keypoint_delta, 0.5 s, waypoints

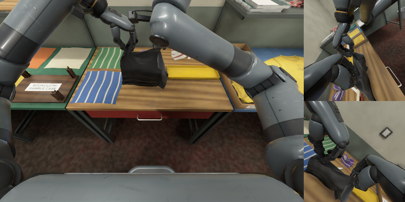R 20 250 429, -1 100 8, -5 -8 100, 0, tips 17 43 121, 24 56 124, 6 56 123, -13 52 121. L -97 253 425, 0 100 1, -97 0 -24, 0, tips 17 -43 122, 24 -57 125, 6 -56 124, -13 -52 121. Base. Head 0 55. Camera 1304, 0 82 57, 100 0 0

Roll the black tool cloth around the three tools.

R500501452501499493497500493t501506498i500495498m500499499r500500500 L500500451496501498505501500t502488495i499511496m500504498r500500500
